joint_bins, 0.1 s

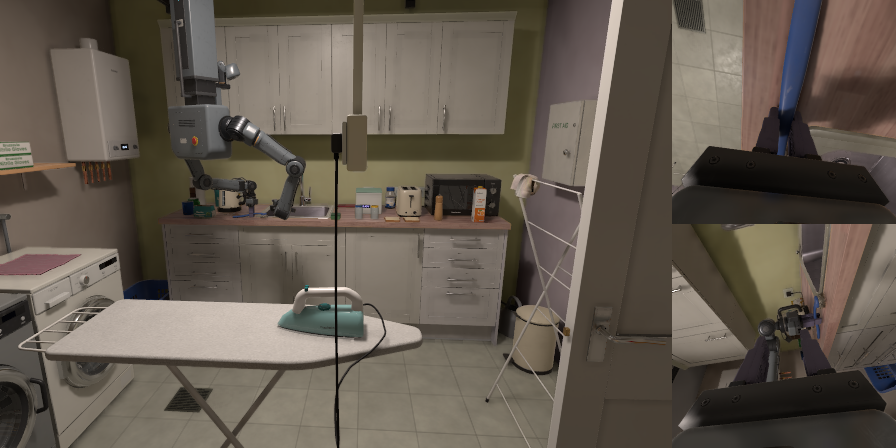R joints 48 42 -131 85 66 16 -26, 413 -118 1051, 57 82 0, 0 0 -100, 45. L joints 17 0 -5 69 -17 -85 -39, 517 194 930, 0 0 -100, 87 49 0, 18. Torso joints 673. Base. Camera -1384 -1777 1497, 81 54 -23, 55 -83 0

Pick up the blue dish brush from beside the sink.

128 128 128 128 128 128 128 122 128 128 128 128 128 128 128 32 128 128 128 128
